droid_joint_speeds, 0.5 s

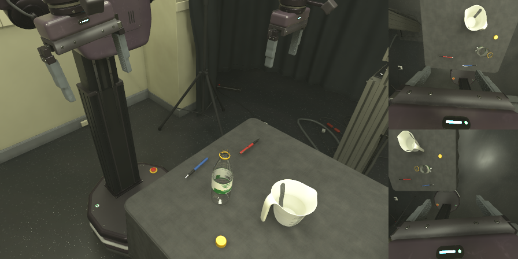R joints -23 141 41 104 -73 46 139, 471 -239 509, 6 10 -99, 6 -99 -9, 110. L joints 129 30 -126 77 -84 35 128, 562 248 438, 0 0 -100, 0 -100 0, 110. Torso joints 805. Camera 908 -419 743, -56 54 -62, 69 72 1

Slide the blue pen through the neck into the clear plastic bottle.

[0.38, -0.43, -0.57, 0.24, 0.75, -0.05, -0.19, 0.00, 0.00, 0.00, 0.00, 0.00, 0.00, 0.00, 0.00, 0.00, 0.000]
